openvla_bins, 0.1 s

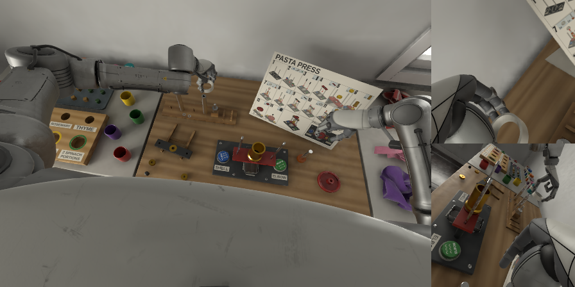R 401 -26 653, 0 40 92, -92 -36 16, 24, tips 14 22 135, 17 76 136, 7 47 80, -11 44 71. L -38 -257 782, 1 40 91, -52 78 -34, 52, tips 13 -17 134, 26 -84 135, 7 -85 136, -11 -47 60. Base. Head 9 66. Camera 1582, 0 -41 -91

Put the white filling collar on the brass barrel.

126 137 137 128 123 116 39 128 128 128 128 126 128 128 128 128 128 128 128 141 138 118 128 128 129 90 128 128 128 128 128 128 128 128 128 128 128 128 128 128 128 128 128
